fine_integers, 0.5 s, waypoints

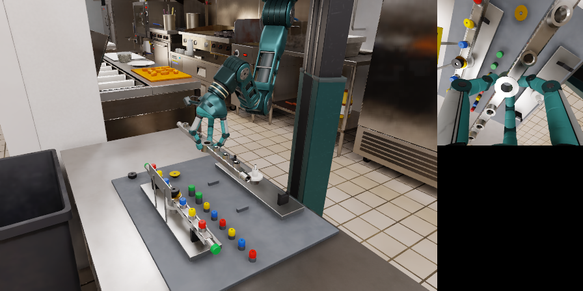R 359 364 185, 8 5 -100, -89 -44 -10, 34, tips 0 -32 152, 19 11 150, -18 10 150. Base. Camera 396 1237 571, -7 -91 -41, -100 7 0
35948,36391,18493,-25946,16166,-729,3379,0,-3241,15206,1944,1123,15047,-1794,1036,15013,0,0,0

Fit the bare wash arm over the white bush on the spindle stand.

20642,34764,15133,-26258,15624,-739,1899,0,144,13470,-357,-1078,13146,104,-563,13714,-11,0,-1
